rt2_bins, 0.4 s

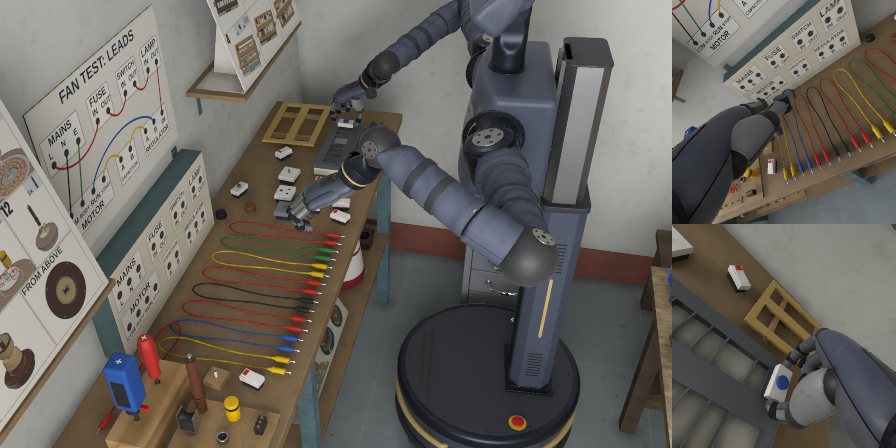R 460 -343 859, 5 -9 -99, 100 -7 5, 25, tips 14 19 124, 15 74 125, 6 45 62, -10 43 56, -22 42 50. L 380 390 1069, 0 0 -100, -100 0 0, 0, tips 64 -96 80, 23 -80 105, 5 -84 111, -13 -78 106, -31 -69 91. Base. Camera 155 1460 1947, 15 -77 -63, -99 -16 -3

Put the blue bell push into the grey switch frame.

0 130 125 123 146 135 127 225 127 119 130 127 138 130 128 128 128 128 128 128 128 128 128 128 128 128 128 128 128 255 128 128 128 128 128 128 128 128 128 128 128 128 128 128 128 128 128 128
